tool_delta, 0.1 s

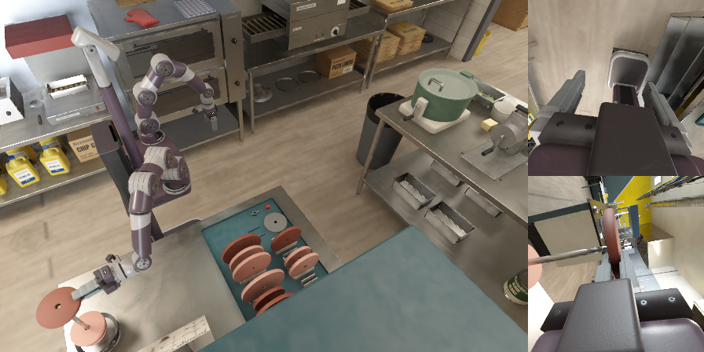R -623 1048 400, -81 0 -59, 0 -100 1, 16. L -310 1168 1455, 0 100 0, 50 0 -87, 94. Base. Camera 1398, 0 75 67, 100 0 0

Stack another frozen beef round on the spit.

R500476500500500500484 L500500500 B500500500
